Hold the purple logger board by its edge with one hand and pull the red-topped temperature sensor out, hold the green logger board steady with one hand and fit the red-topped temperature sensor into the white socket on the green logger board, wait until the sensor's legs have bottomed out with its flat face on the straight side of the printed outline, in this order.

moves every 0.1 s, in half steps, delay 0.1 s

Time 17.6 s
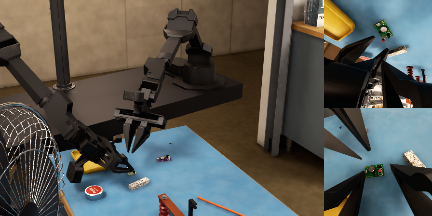C523 R474669545561574529548495413044 L477654547472572437592501460011

R467384465486502508500 L509366524512502492500
R468382462484502506500 L509378522507500496500
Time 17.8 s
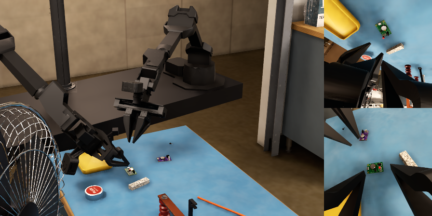C523 R471662543558577527548495412044 L478649550474577442591501459011

R470392462484502504500 L504396513501500499500
R476402465486500502500
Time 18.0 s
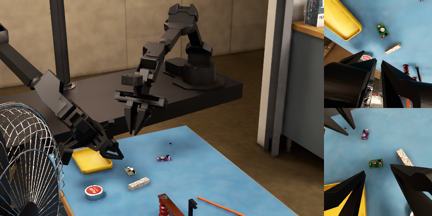C523 R468656541555580525548495412044 L479646552475581446591501459011

R486422473
hold
